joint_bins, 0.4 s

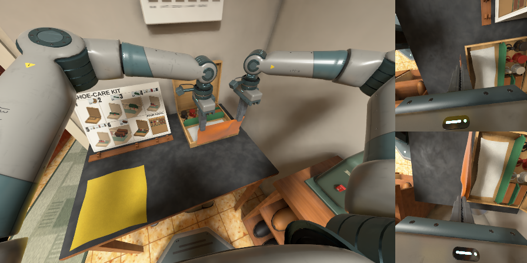R joints 108 52 -108 105 -80 84 -47, 586 -321 167, -1 0 -100, 99 14 -1, 2. L joints 107 -1 -105 86 108 -76 1, 558 -126 167, 0 0 -100, 99 14 0, 3. Torso joints 607. Head -11 46. Camera 135 -18 593, 68 -14 -72, -20 -98 0

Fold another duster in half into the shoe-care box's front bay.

123 113 130 100 131 129 114 0 124 126 128 101 129 121 105 0 127 128 128
